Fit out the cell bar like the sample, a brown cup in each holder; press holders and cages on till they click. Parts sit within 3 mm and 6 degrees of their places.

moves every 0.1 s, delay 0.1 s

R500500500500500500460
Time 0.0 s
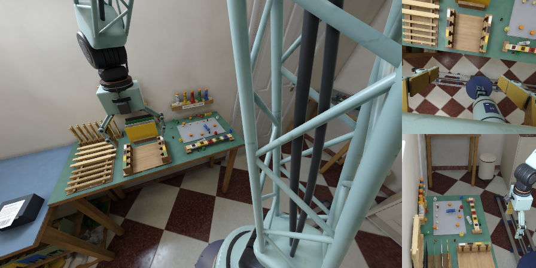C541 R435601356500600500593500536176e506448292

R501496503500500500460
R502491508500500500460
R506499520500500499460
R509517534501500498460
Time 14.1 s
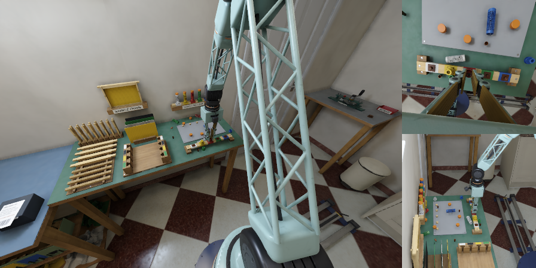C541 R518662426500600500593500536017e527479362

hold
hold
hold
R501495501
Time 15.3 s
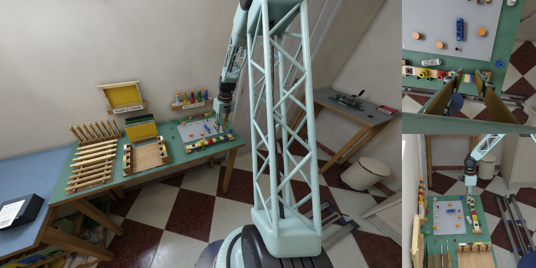C541 R543657446499600499593501536039e544484370

R543505534
R537506530
R529509524
R520512516
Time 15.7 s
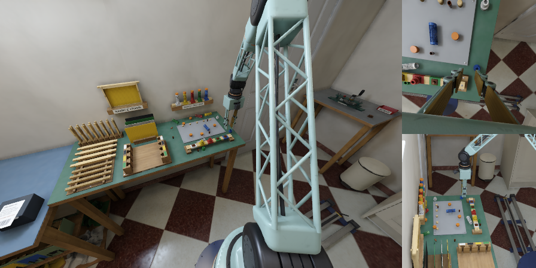C541 R558660458499600498593502536039e552490376

R511513509
R505511504
hold
R500501500
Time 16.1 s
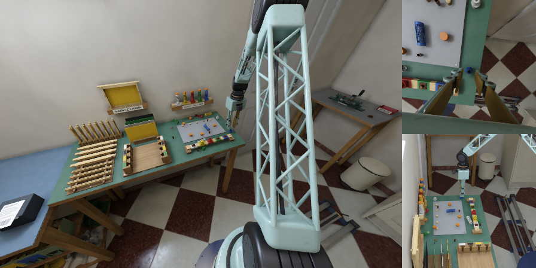C541 R563664462500600499593501536039e555495380

hold
hold
R500506500501500500493
R500512501
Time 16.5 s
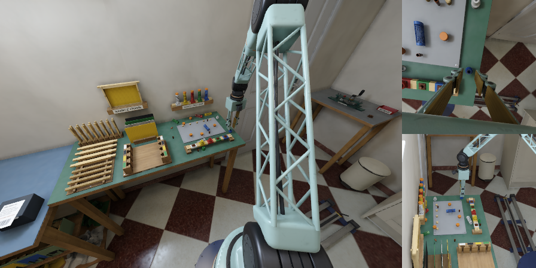C541 R563664462500600500593500536039e555495380

R500516501
R500514500
R500509500
R500506500
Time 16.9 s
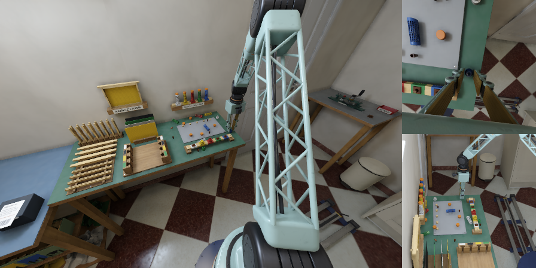C541 R563670462500600500593500536032e555498382

R500503500
hold
hold
R500500500500500500476
hold
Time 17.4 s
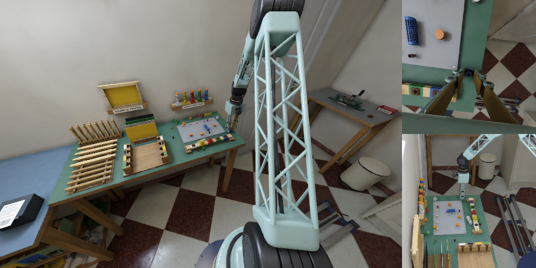C541 R563672462500600501593500536032e555499383

hold
hold
hold
hold
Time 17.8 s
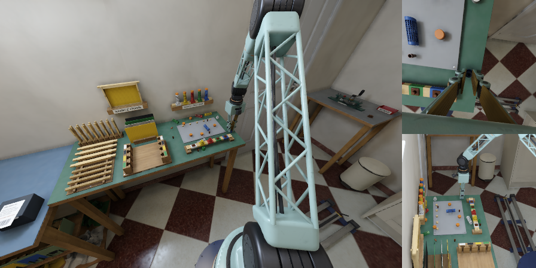C541 R563672462500600501593500536017e555499383

R499494499
R499485497
R493477488500504499500
R484475474499511500500
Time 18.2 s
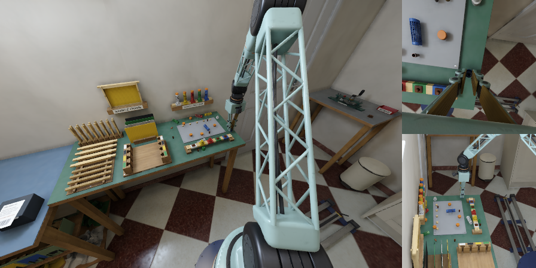C541 R561666460500600501594500534017e554495379

R478475463499516500500
R476478459499518500500
R477483462498516500500
R481490468497512501500
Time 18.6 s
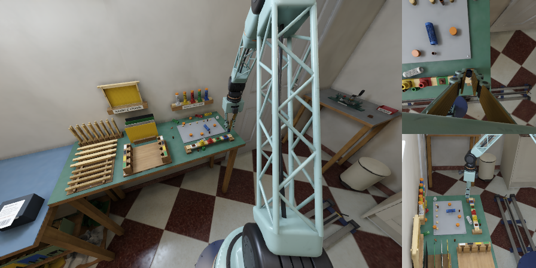C541 R553658446501600503599499512017e549484369

R487499478497508501500
R493508488498504501500
R497510496
hold
